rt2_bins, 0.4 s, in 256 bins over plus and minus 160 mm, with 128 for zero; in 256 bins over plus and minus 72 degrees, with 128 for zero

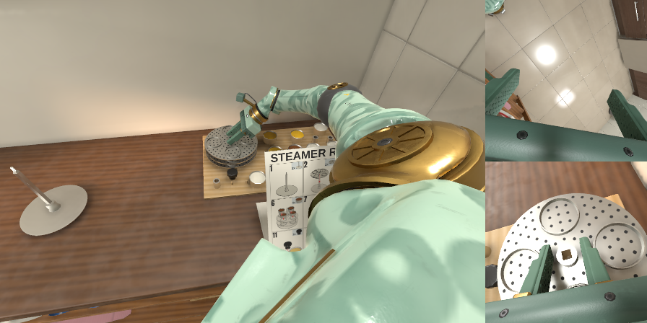R 503 -551 82, 55 47 -69, 65 -76 0, 34. L 350 208 328, -19 48 -86, 4 88 48, 110. Base. Head -53 46. Camera 88 -65 610, 42 -56 -72, -80 -60 0

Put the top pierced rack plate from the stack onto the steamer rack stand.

0 128 128 128 128 128 128 255 128 128 128 128 128 128 0 128 128 128 128 128
